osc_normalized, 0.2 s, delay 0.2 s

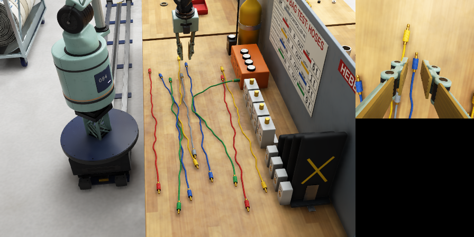R 543 194 872, -9 11 -99, 80 60 -1, 28. Base. Camera 1419 -1261 1895, -41 64 -65, 86 51 -4

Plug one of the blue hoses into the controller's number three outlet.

[0.005, -0.005, -0.090, 0.000, 0.000, 0.000, 0.68, 0.000, 0.000, 0.000]
